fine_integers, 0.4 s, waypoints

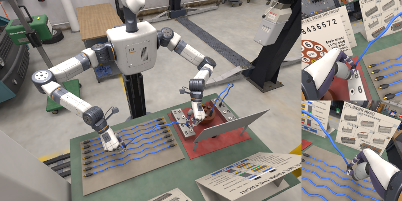R 585 -283 147, 4 39 -92, 100 -8 0, 3, tips 17 34 124, 16 59 125, 7 45 63, -10 43 56, -22 41 51. L 615 89 147, -1 -39 -92, -100 2 0, 4, tips 16 -34 124, 16 -59 126, 7 -46 62, -10 -43 56, -22 -42 51. Base. Camera 1010 -290 902, -63 26 -73, 41 91 -4
58504,-28297,14697,-20915,-19259,-4275,336,1711,3352,12366,1563,5910,12545,685,4468,6267,-1043,4271,5593,-2178,4144,5067,61504,8851,14713,19848,-20168,3999,354,1584,-3395,12415,1555,-5940,12583,689,-4557,6207,-1014,-4336,5564,-2177,-4213,5071,0,0,0

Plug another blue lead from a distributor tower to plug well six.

57773,-21216,15315,-19498,-17962,-6277,0,1731,4262,12083,1674,4874,12214,681,4473,6264,-1066,4302,5576,-2102,4059,5122,60180,10932,15370,20569,-16993,6508,0,1618,-4465,12108,1767,-4804,12238,685,-4562,6204,-1026,-4348,5540,-2129,-4212,5092,-2,6,0
